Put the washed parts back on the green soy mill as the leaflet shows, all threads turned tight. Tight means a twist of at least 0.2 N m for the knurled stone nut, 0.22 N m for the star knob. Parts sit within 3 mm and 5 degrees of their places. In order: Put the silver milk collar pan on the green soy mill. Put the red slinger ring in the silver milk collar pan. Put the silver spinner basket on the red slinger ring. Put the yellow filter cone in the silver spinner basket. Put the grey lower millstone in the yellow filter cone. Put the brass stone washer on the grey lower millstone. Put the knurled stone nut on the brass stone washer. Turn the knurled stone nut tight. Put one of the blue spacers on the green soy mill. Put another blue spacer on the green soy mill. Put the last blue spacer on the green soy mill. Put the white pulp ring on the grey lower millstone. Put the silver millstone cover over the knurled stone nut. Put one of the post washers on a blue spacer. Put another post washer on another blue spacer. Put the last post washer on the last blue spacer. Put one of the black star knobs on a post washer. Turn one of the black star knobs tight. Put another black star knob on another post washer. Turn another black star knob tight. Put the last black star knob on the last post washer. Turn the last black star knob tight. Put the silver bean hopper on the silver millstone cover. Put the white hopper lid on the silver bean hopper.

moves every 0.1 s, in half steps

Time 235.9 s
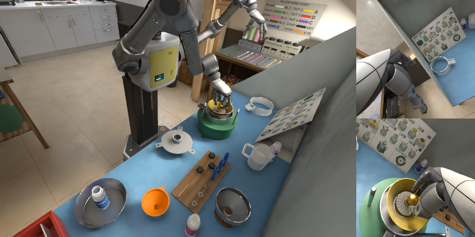C540 R567629434501600500579499439035t514525634i526576635m507576635r489545568e496514413 L628568547500600500426500567104t509510633i525388635m507387635r489387631e574577617

R498498496500422500500r500499503
R498498498502400500500e451544390
R498500498502390498500
R498500498502386498500
R500498500502386500500
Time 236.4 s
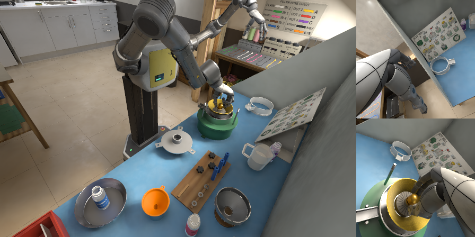C540 R568629433501600500597499524034t514526634i526576635m507576635r489544571e485524390 L628568547500600500426500567104t509510633i525388635m507387635r489387631e574577617

R500496500502388500500e517524490
R498498502502386500500
R496500498502386500500
R498498498502388500500e565554509
R498498500500388502500e573566512
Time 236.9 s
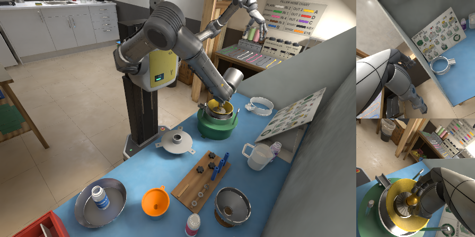C540 R568629433501600501526499596034t514526634i526576635m507576635r489544571e494532389 L628568547500600500426500567104t509510633i525388635m507387635r489387631e574578617

R496498502500386502500e578572518
R496500502500386502500
R496500502500386502500
R498498502498386502500
R496498502498388502500
